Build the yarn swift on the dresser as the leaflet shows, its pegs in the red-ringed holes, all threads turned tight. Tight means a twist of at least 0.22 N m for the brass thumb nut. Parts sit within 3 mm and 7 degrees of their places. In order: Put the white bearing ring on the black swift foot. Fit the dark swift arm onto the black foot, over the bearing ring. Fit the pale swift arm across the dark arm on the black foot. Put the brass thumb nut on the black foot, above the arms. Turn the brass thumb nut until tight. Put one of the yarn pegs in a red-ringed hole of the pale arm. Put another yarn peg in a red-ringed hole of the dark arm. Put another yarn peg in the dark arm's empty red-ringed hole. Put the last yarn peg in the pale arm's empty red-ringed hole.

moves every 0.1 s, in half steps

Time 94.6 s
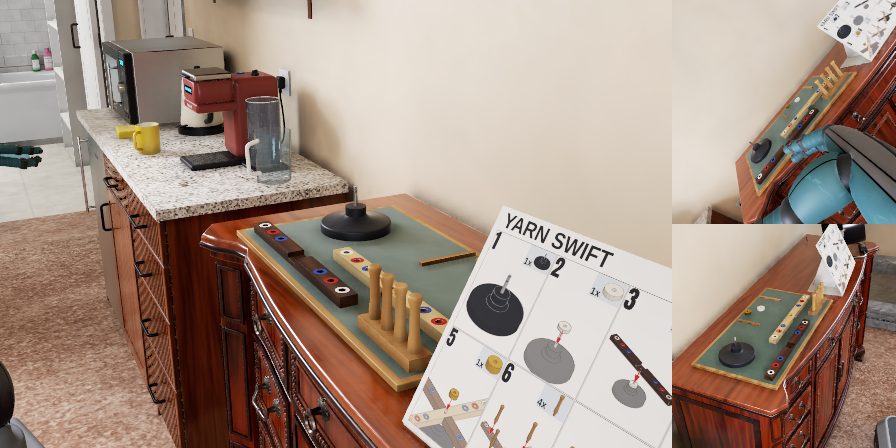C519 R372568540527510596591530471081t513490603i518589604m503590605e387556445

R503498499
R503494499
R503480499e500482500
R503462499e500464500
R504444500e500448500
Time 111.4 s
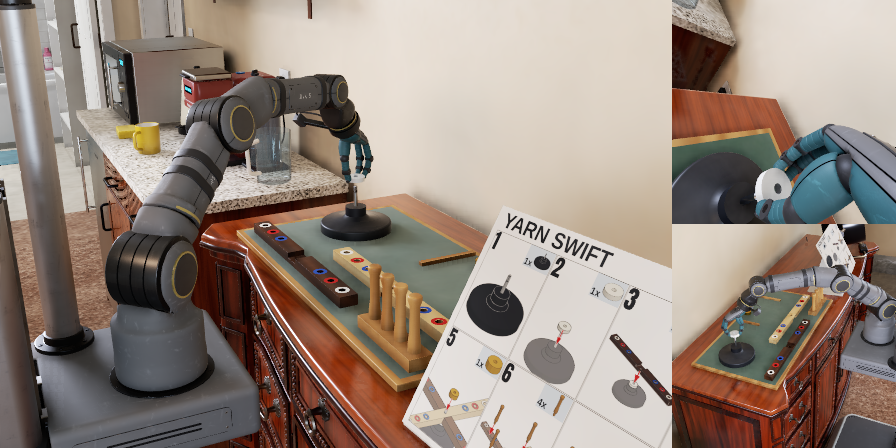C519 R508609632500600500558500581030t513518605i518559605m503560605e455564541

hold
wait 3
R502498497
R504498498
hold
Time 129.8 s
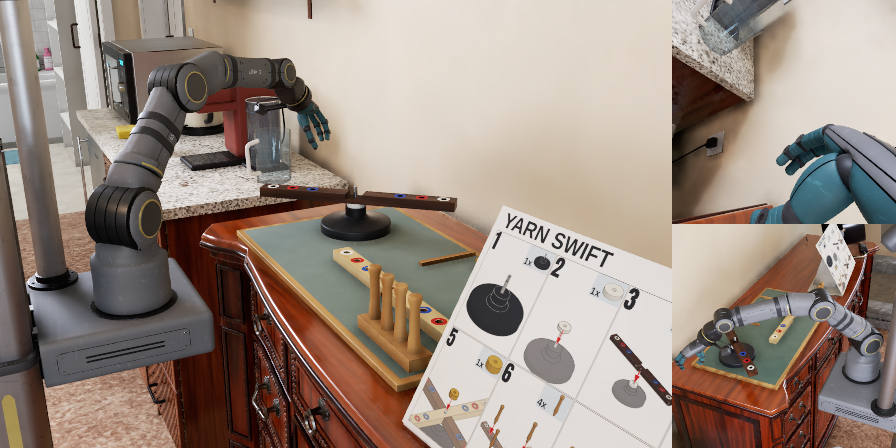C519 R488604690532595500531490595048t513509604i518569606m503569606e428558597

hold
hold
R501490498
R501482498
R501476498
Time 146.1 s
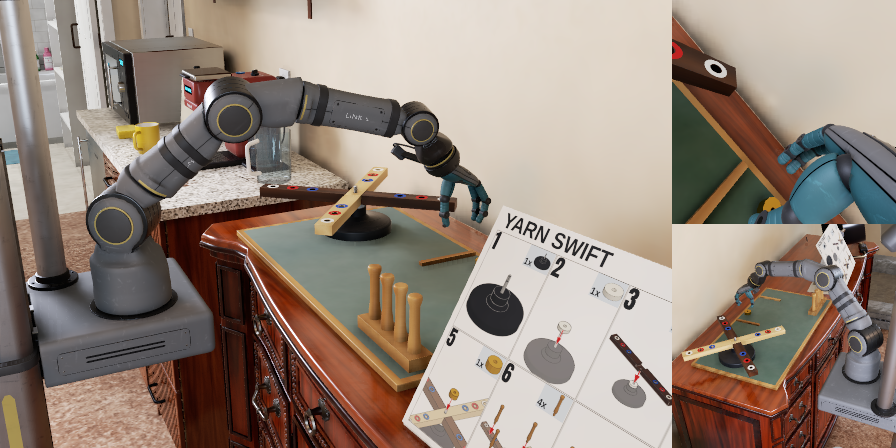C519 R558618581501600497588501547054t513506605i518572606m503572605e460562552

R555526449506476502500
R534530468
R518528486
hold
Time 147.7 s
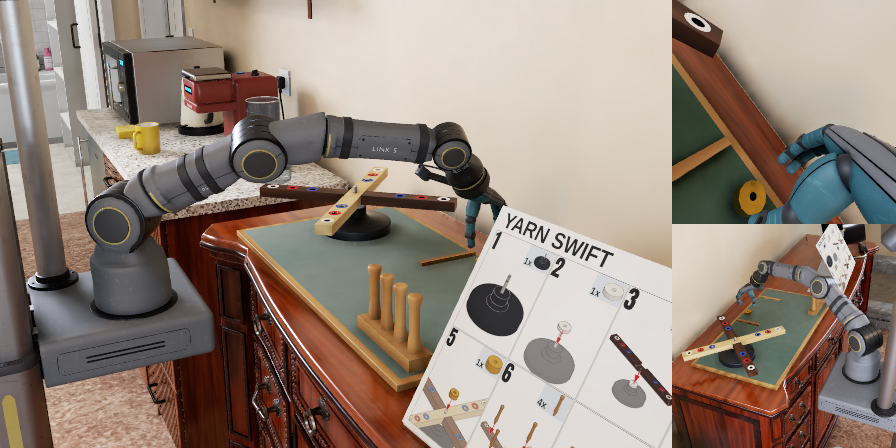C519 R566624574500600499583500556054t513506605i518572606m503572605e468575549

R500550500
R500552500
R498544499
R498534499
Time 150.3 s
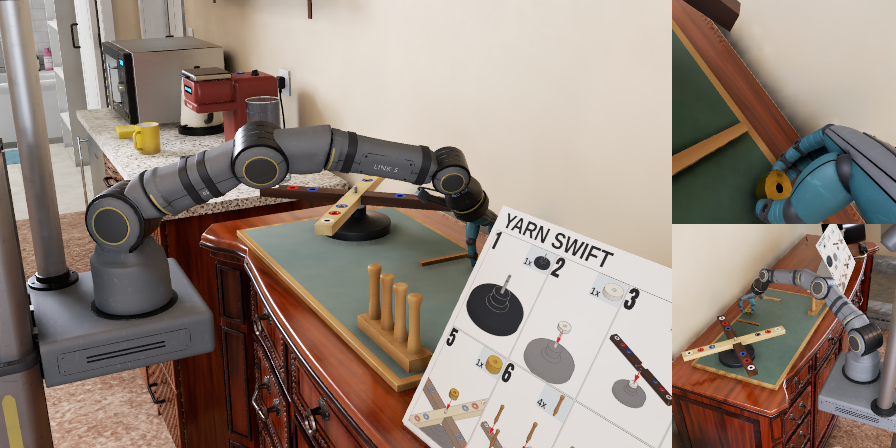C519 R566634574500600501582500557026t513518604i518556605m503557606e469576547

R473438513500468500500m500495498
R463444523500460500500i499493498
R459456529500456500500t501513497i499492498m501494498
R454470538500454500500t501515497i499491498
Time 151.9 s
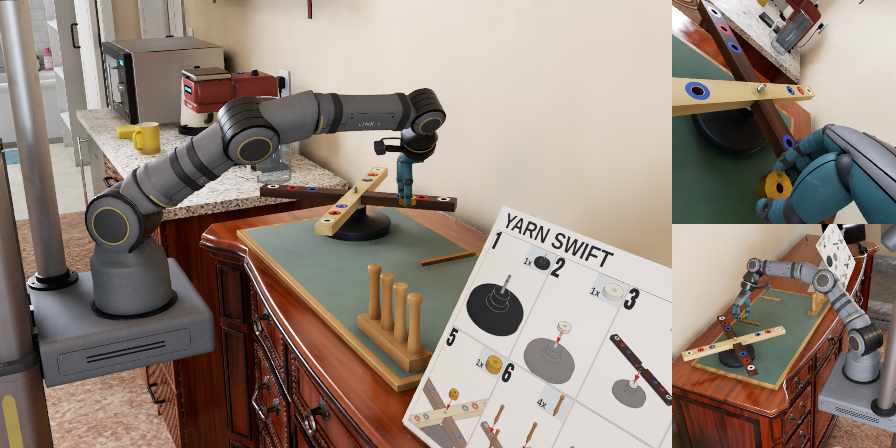C519 R531613605500600500490500600025t513519604i518556605m503557605e464567551

R438478556499450502500
R438478556499452502500
R440476558500452503500
R440478558502452501500
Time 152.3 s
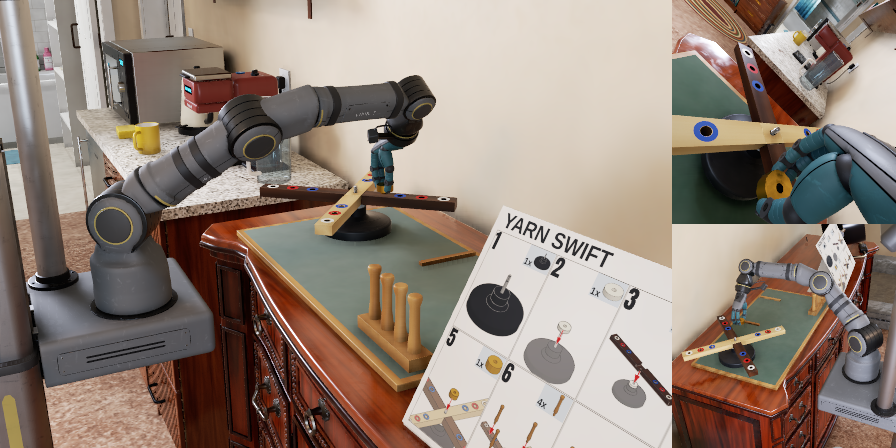C519 R521609615500600500462500593025t513519604i518556605m503557605e464567556

R440478558502452501500
R444480553500452500500
R449482549500452500500
R458490546500458500500
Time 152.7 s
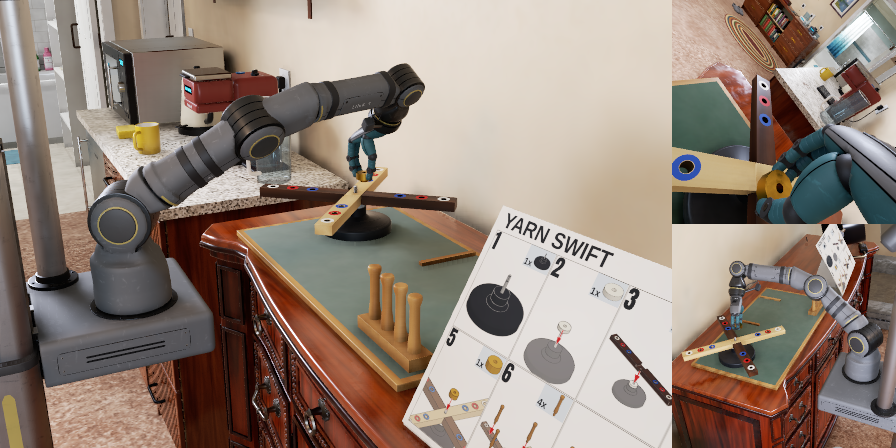C519 R511606624500600500438500578025t513519604i518556605m503557605e464569564

R471502543500468500500
R489514534500482500500
R502522524
R508520513
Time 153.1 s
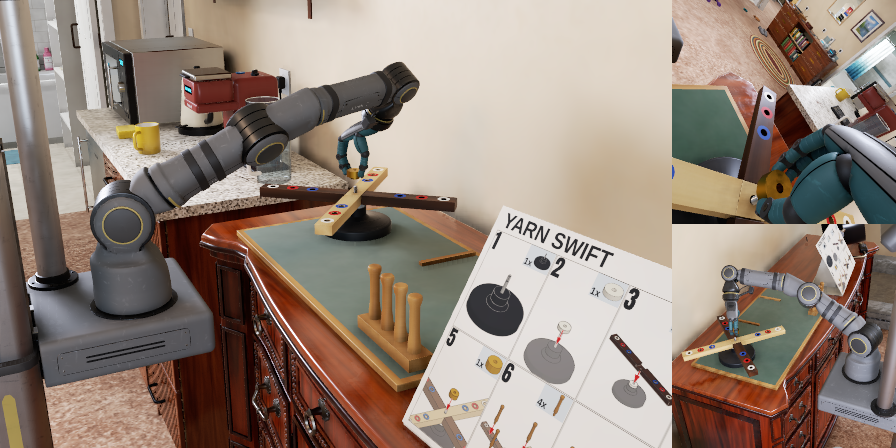C519 R508607631500600500427500569025t513519604i518556605m503557605e465574572

hold
R503502500500500500500t500515496i499490497m501493497
hold
hold
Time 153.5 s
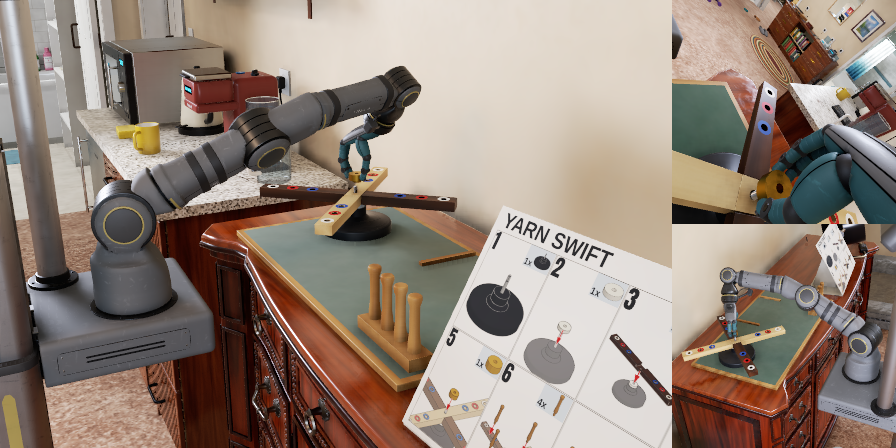C519 R508609631500600500427500568025t513518604i517556605m503556605e466576574

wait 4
R500498497
hold
hold
hold
R498502499
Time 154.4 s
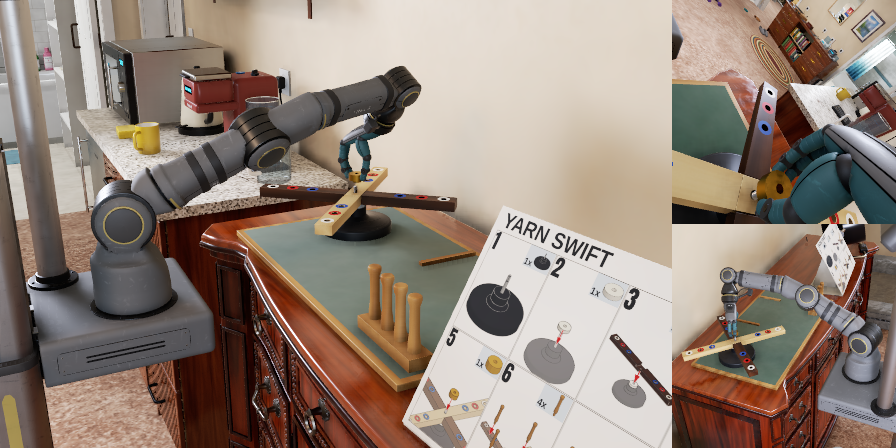C519 R508609631500600500427500568025t513518604i517556605m503556605e466576573

R495504496
R495506496
R497508498
R498510499
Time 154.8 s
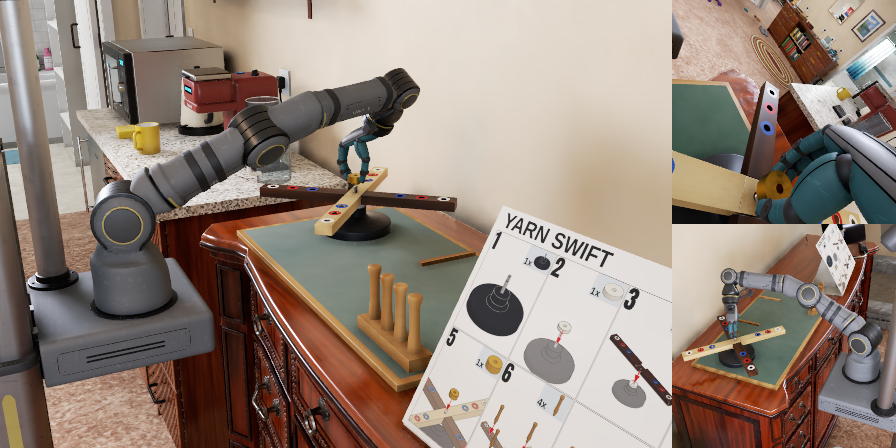C519 R508610631500600500427500568025t513518604i517556605m503556605e465575572

R500514500
R501516498
R501516498
R501512498
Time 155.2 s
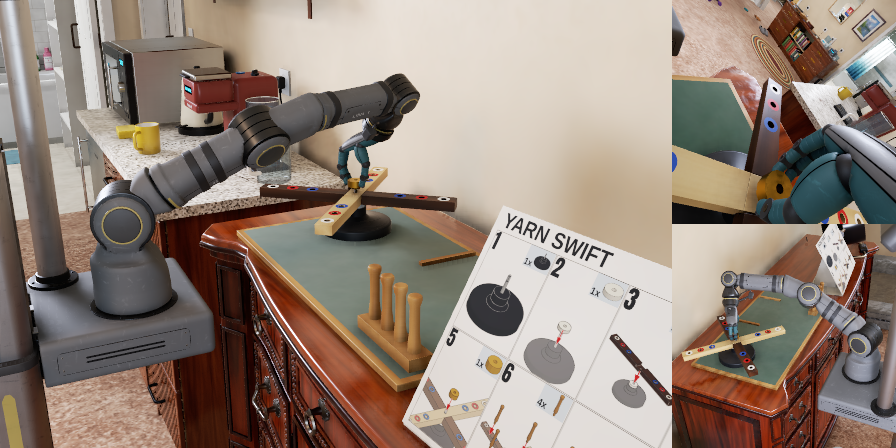C519 R508613631500600500427500568025t513518604i517556605m503556605e466575571

hold
hold
hold
R501500498500508500500
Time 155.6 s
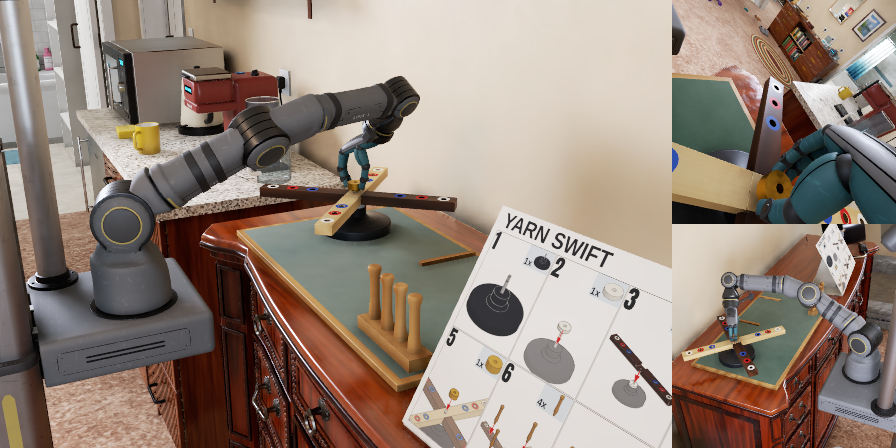C519 R508613631500600500427500568025t513518604i517556605m503556605e466575570

R500500500500520500500
R500498500500556500500
R500498503500592500500
R502498501500620500500
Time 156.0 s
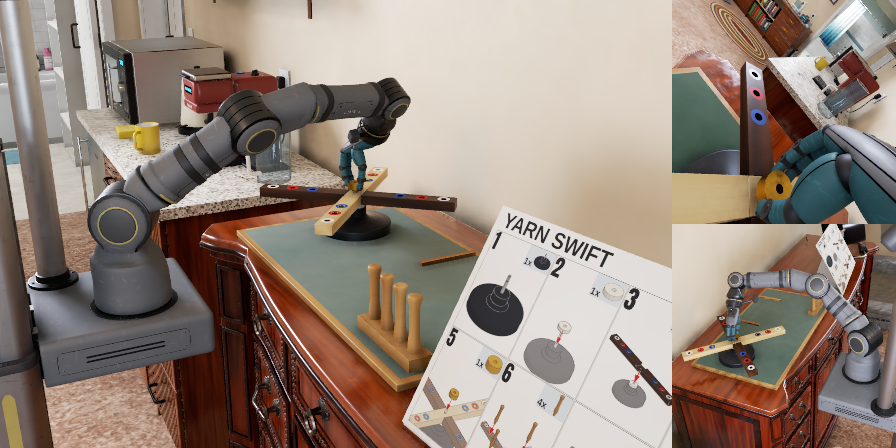C519 R508613632500600500455500589025t513518604i517555605m504556605e463567563

R502500501500632500500
R502500501500634500500
R503500500501632498500
R503502500501630498500
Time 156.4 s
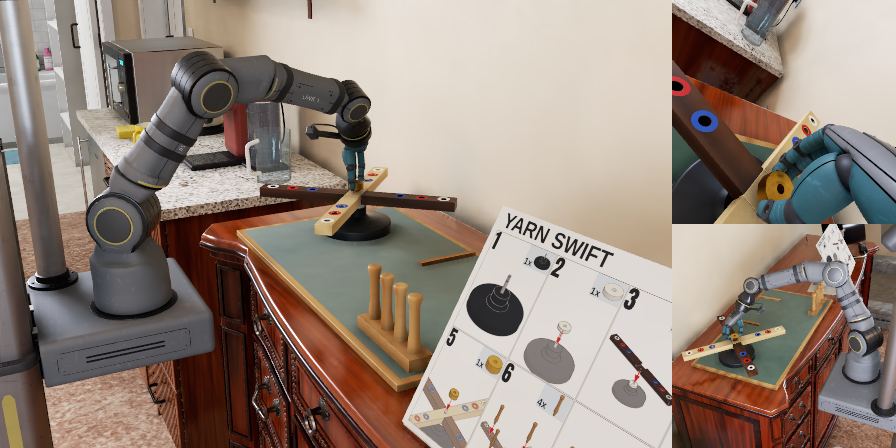C519 R508614632499600500530500595025t512518604i517555605m504557605e447550557

R504502498500628500500
R504500498500624500500
R504500498500618500500
R504500498498620499500
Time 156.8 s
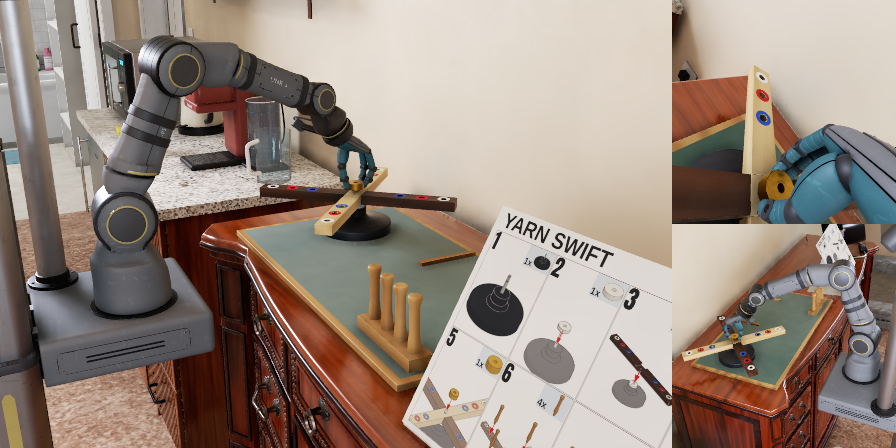C519 R508614632499600500581501559025t512519604i517556605m504557605e432543565

R504500498498624499500
R505500496497630498500
R504498495498634496500
R504498495497634498500
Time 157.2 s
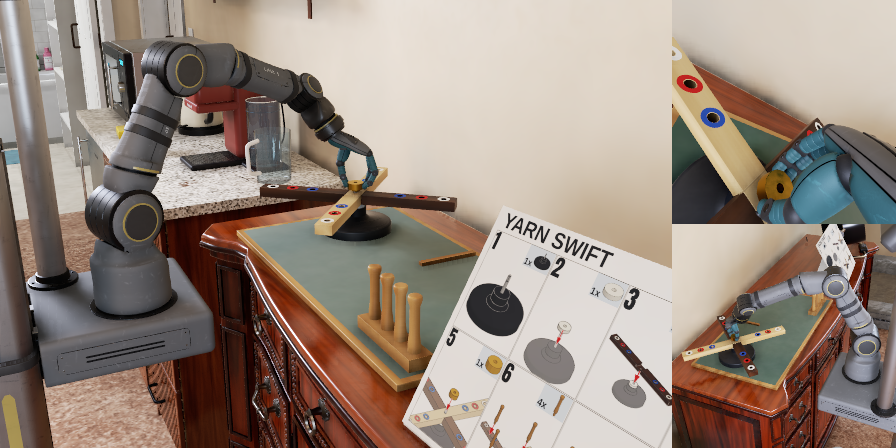C519 R509614632499600501599501489025t512519604i517556605m504557605e431546576

R502498494497634498500
R502498494498634499500e557584587
R500498493498632499500
R499498494498606499500
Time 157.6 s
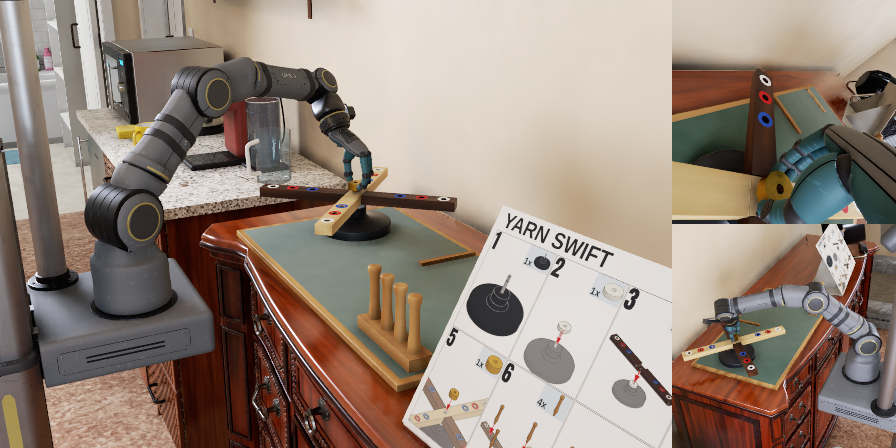C519 R509614631501600501555500417025t512518604i517555605m504556605e439558591

R498500496499562502500t502515496i500491497m500494498
hold
R497498498500504500500
hold
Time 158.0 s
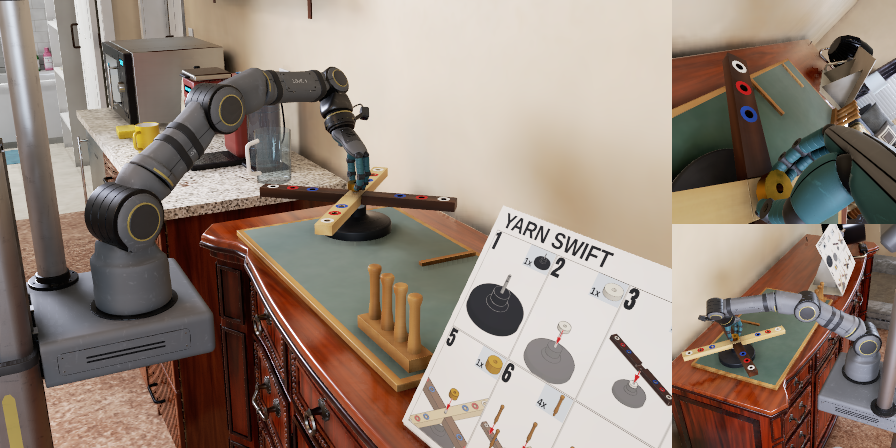C519 R509614631501600500539500408025t513518604i518555605m503557605e444567596

R498498499500500500500
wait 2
Rt501514497i499492498
Rt500507499i499496499m500497499
R496498499500496500500t500499500i500501500m500501500
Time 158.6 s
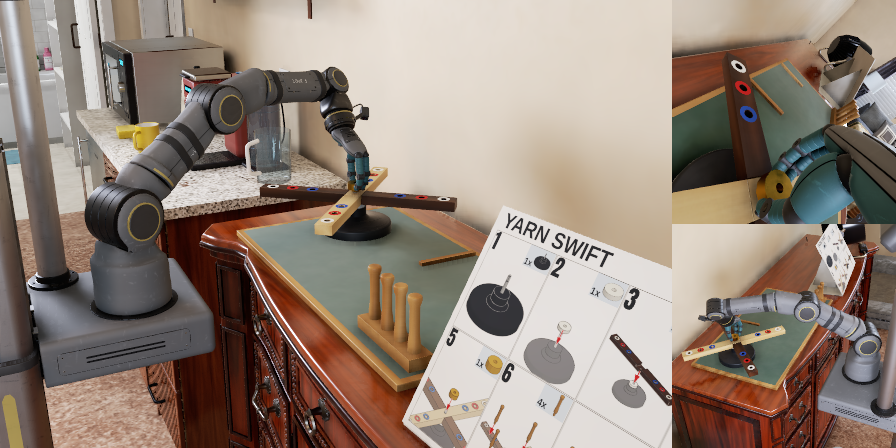C519 R509614631500600500539500408025t513518604i518556605m503557605e444567596

R496498499500490500500
R496498499500478500500t500499500i500501500m500502500
R498498499500442500500t500498500i500501500m500502500
R500498500502406501500t500497500i500503500m500503500
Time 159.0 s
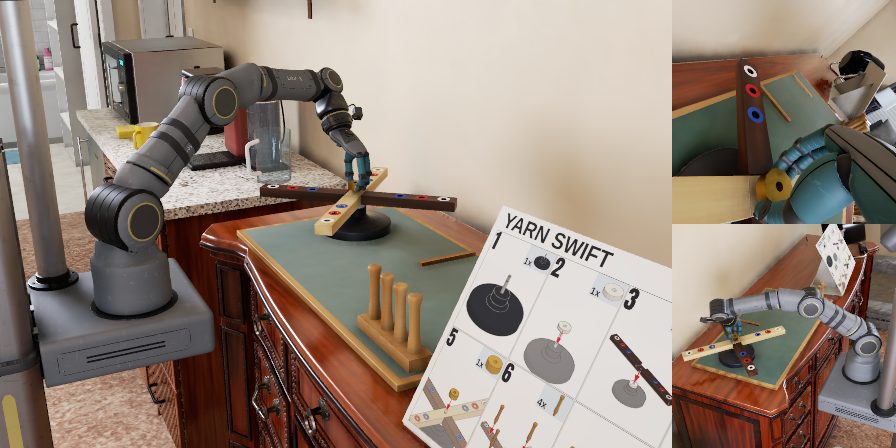C519 R509614631500600500555499417030t514516604i518559605m503559605e442563594

R498498499502378501500t499494500i500508500m500506500
R498498499500370500500t499496500m500506500
R498498499501368498500t499499500i500505500
R497498500501368498500
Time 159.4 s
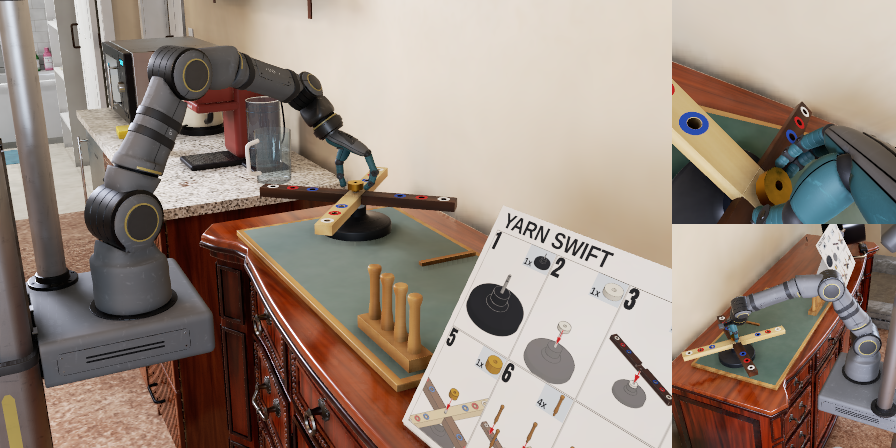C519 R509614632500600500597500477041t513512604i518566605m503565605e433548580

R498498499502370501500
R498498499502372501500
R501498498502378501500
R504498498503384500500
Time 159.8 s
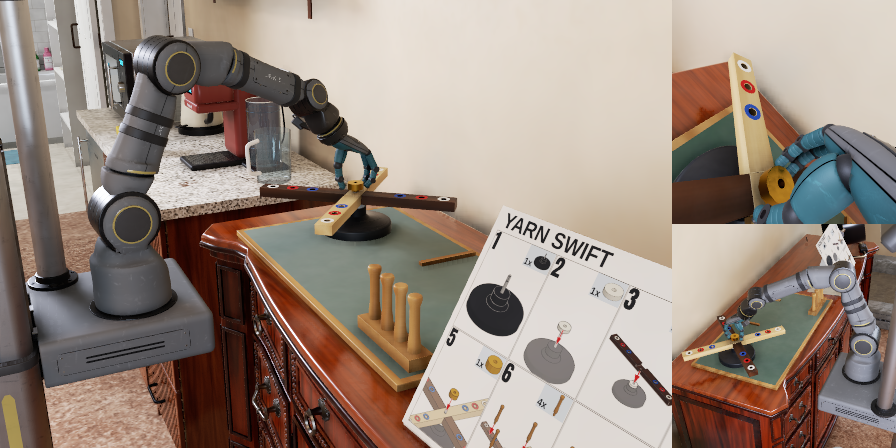C519 R508614632499600499587501549040t513513604i518566605m503566605e430543568

R504500498503386500500
R504500498503380500500
R503498500502374501500e596544447
R502494501503368502500
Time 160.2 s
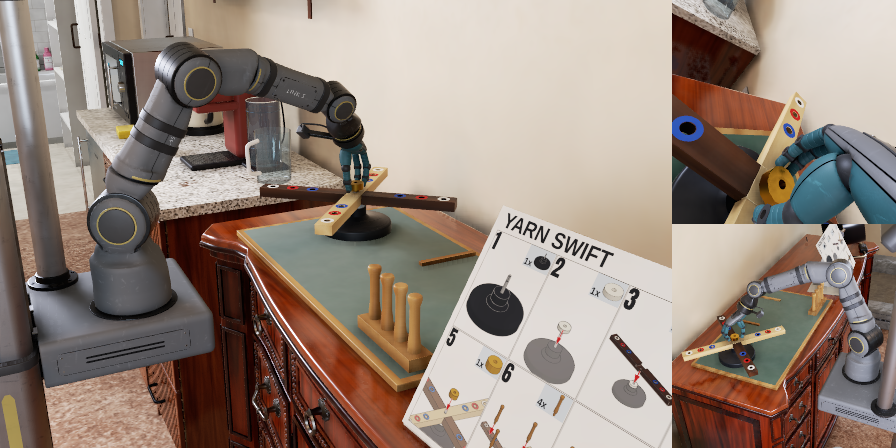C519 R508614631501600498535502594040t513513604i518566605m503566605e440546560

R503494500505366504500
R504496498505366504500
R502498497503370502500
R502500497502374501500
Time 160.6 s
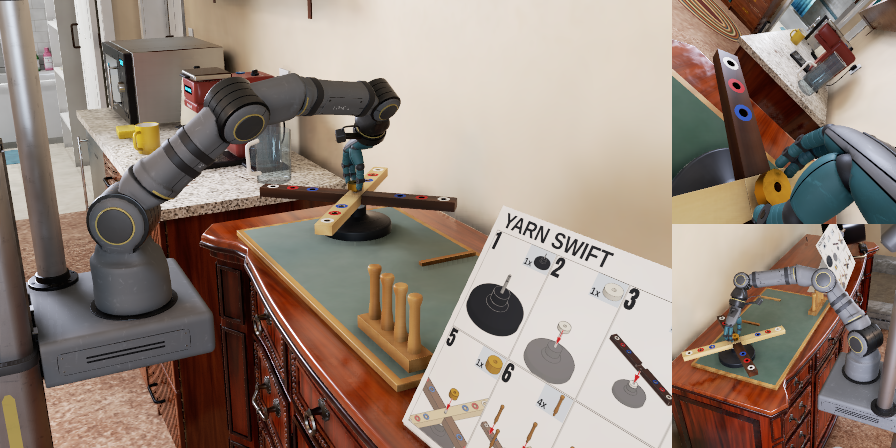C519 R508613632500600500459500591040t513513604i518566605m503566605e459561559

R501500496499392502500
R501502496499430502500
hold
R498500499
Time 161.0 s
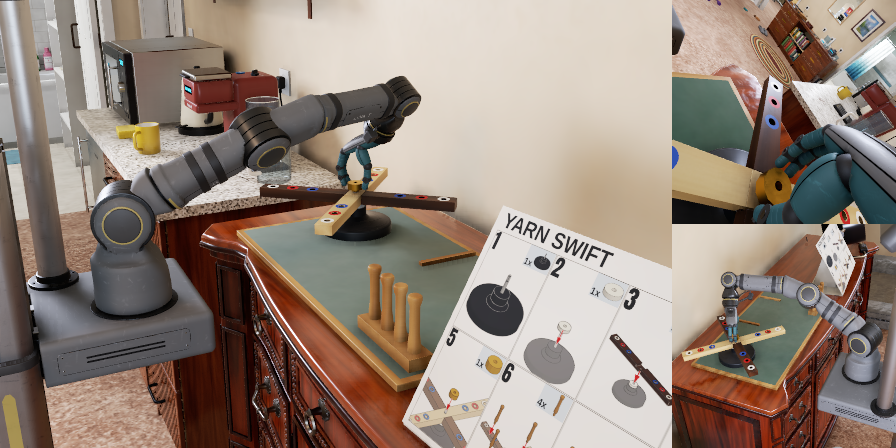C519 R508613631499600500427500568040t513513604i518566605m503566605e466575571

hold
R500500500
hold
Rt500502500i499498500m500498500
Rt500506500i499495500m500495500
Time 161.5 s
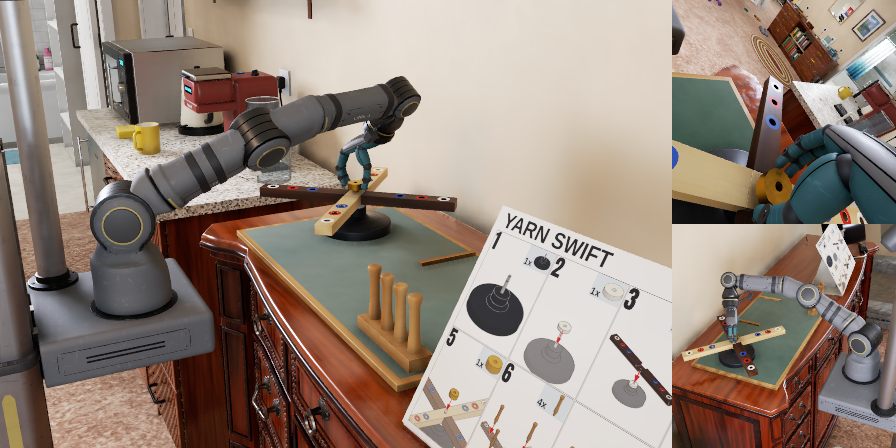C519 R508613631499600500427500568038t513514604i518565605m503565605e466575571

hold
Ri500495500m500495500
Rt500499500i500495500m500495500
Ri500495500m500495500
